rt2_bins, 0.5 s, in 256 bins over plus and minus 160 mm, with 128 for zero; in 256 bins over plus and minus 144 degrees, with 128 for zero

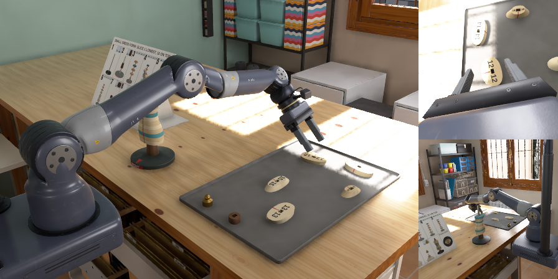R 776 -175 64, 15 -63 -77, -97 -24 0, 73. Base. Camera -228 -888 647, 58 69 -43, 76 -65 -3

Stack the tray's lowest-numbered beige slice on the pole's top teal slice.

0 128 128 99 128 128 128 85 128 128 128
